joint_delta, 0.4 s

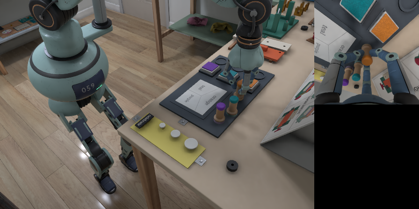R joints -22 44 65 -4 61 13, 564 241 47, 0 0 -100, 98 20 0, 15, tips 0 -15 145, 14 8 145, -14 8 146. Torso joints 206. Base. Camera 822 -320 541, -55 47 -69, 70 70 -9

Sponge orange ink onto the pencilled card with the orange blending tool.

R499495498500507500499t500523485i470483477m530482476
